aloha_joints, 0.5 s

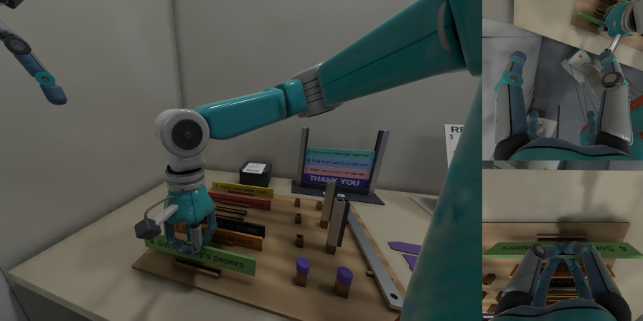R joints 67 52 -80 115 74 -78 95, 383 -187 63, -1 0 -100, 96 -30 -1, 6, tips 0 -9 123, 9 0 122, 0 10 123, -11 0 122. L joints 101 27 -65 86 -78 100 -8, 419 6 325, 0 0 -100, 0 -100 0, 126, tips 0 73 123, 73 0 123, 0 -73 123, -73 0 123. Torso joints 452. Base. Head -46 17. Camera 142 -67 311, 66 -68 -30, -72 -70 0
[1.761, 0.476, -1.130, 1.509, -1.367, 1.748, -0.139, 1.00, 0.000, 0.073, 0.123, 0.073, 0.000, 0.123, 0.000, -0.073, 0.123, -0.073, 0.000, 0.123, 1.172, 0.900, -1.389, 2.001, 1.300, -1.367, 1.657, 0.05, 0.000, -0.009, 0.123, 0.009, 0.000, 0.122, 0.000, 0.010, 0.123, -0.011, 0.000, 0.122, 0.452, 0.000, 0.000, 0.000, -0.800, 0.302]

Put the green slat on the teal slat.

[1.761, 0.476, -1.130, 1.510, -1.367, 1.748, -0.139, 1.00, 0.000, 0.073, 0.123, 0.073, 0.000, 0.123, 0.000, -0.073, 0.123, -0.073, 0.000, 0.123, 1.190, 1.210, -1.289, 2.165, 1.456, -1.397, 1.511, 0.00, 0.000, 0.005, 0.115, -0.008, 0.000, 0.111, 0.000, -0.009, 0.110, 0.007, 0.000, 0.112, 0.452, 0.000, 0.000, 0.000, -0.800, 0.302]
